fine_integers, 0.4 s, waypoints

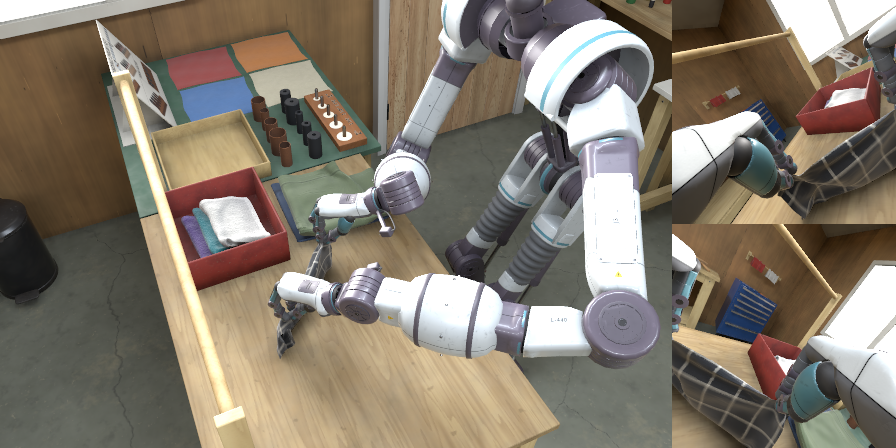R 582 7 148, 32 -20 -93, 75 -54 38, 0, tips 20 46 154, 27 60 154, 6 60 154. L 727 194 147, 26 -26 -93, -69 62 -37, 0, tips 21 -46 154, 36 -58 153, 6 -58 153. Base. Camera 868 1005 1221, -22 -67 -71, -94 35 -4
58215,729,14844,24816,12817,2763,0,2011,4556,15378,2706,5970,15373,583,6022,15389,72652,19423,14742,-12061,27038,-5273,0,2066,-4555,15396,3590,-5799,15339,588,-5776,15272,0,0,0

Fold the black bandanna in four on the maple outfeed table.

55700,2617,11886,24376,12595,2978,0,2402,7432,14243,2876,4315,14668,656,5333,15023,70252,21361,11778,-11869,26691,-5927,0,2459,-7457,14264,2846,-4514,14728,647,-5160,14948,1,1,4
